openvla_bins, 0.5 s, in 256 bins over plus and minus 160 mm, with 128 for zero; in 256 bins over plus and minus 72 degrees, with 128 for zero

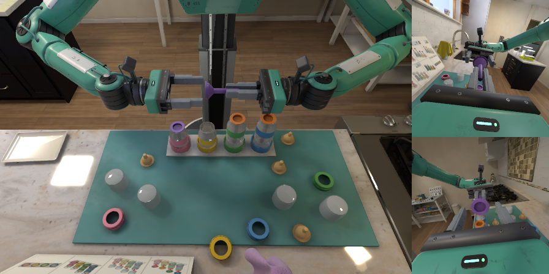R -18 -113 559, 100 0 -2, -1 80 -60, 70. L 61 -113 558, -100 -1 2, 2 -81 59, 11. Base. Camera 668, -2 -60 -80

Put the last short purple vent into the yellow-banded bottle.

134 127 128 128 128 128 162 128 128 128 128 128 128 15 128 128 128
